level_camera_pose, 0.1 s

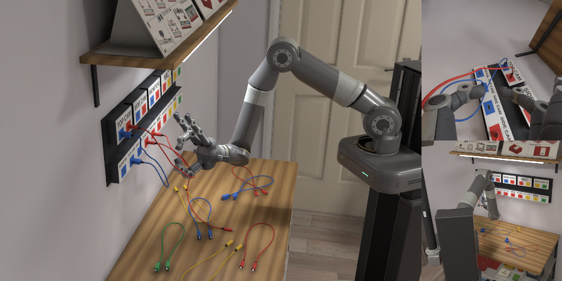R -105 742 1472, -76 -27 -59, 7 -94 34, 24, tips 0 -25 158, 30 125 157, 0 23 160, -30 125 157. Base. Camera 1852, 0 42 91, 100 -1 0
R474685618424473441507406534024t500500500i500500500m500500500r500500500 B500500500

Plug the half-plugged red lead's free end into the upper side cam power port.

R480685617426478436506404527024
